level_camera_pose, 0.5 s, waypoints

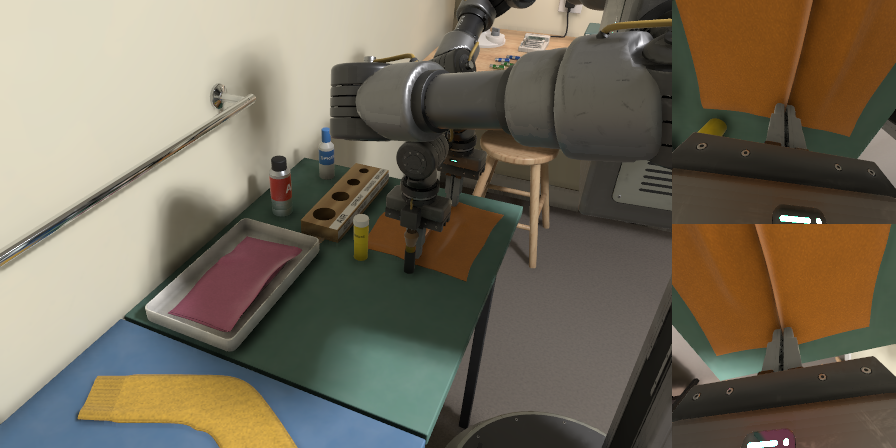R 245 668 1071, 0 100 0, -87 0 49, 2. L 142 669 889, 0 100 0, 87 0 -49, 2. Base. Camera 685, -1 56 83, 100 1 0
R561667518500600500413500549002 L536667472500600500587500451002 B500500500

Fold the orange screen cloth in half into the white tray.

R560653519500600500413500549000 L534653473499600500587501451000 B500500499
